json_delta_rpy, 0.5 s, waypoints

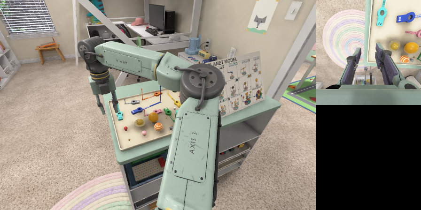R 739 166 145, 0 0 -100, 38 -92 0, 39. Base. Camera 242 -6 533, 79 -6 -61, -7 -100 0

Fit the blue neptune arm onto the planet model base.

{"arm": {"position": {"x": 55.8, "y": -37.6, "z": -34.5}, "rotation": {"roll": 0.1, "pitch": 0.1, "yaw": -47.2}}, "base": {"forward": 0.0, "left": -0.1, "turn_left": 0.0}}
